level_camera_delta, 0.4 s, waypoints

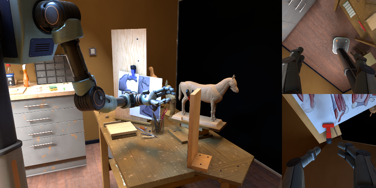R 131 267 981, 81 -24 -53, 42 -39 82, 44, tips 0 -31 145, 12 30 147, -12 30 147. L -686 34 1293, 0 100 0, 90 0 -43, 126, tips 0 75 145, 12 -74 147, -12 -74 147. Camera 1353, 0 25 97, 100 1 0

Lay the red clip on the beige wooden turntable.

R517495488500500500498t500502500i500498499m500498499 L500500500500500500500
